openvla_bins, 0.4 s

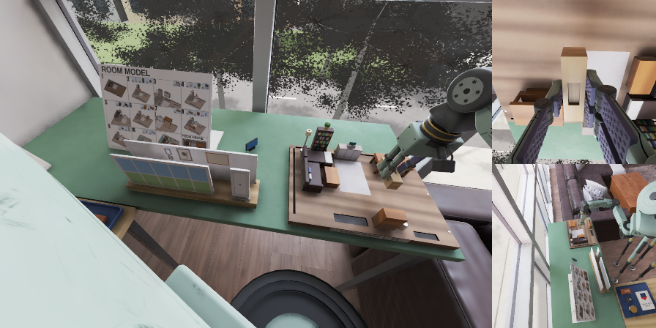R 397 16 506, 2 56 83, -99 -11 10, 24. Base. Head 34 48. Camera 514, 0 -67 -74

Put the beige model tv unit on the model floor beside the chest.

122 128 124 128 139 140 30 128 128 128 128 128
